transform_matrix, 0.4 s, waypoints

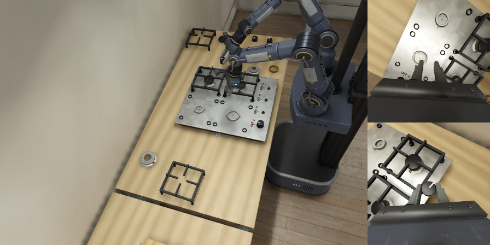R 593 -32 959, 47 38 -79, 63 -77 0, 34. L 481 260 1022, 17 9 -98, 46 -89 0, 26. Base. Camera 201 1274 2180, 30 -53 -80, -93 -35 -12
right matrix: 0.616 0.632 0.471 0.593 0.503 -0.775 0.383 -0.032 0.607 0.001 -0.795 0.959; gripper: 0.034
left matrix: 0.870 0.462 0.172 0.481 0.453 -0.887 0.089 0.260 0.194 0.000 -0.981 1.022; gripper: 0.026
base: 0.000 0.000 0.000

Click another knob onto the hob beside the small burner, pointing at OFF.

right matrix: 0.582 0.684 0.439 0.464 0.544 -0.729 0.416 0.041 0.605 -0.003 -0.796 0.959; gripper: 0.020
left matrix: 0.764 0.630 0.140 0.411 0.619 -0.777 0.115 0.353 0.181 -0.001 -0.983 1.022
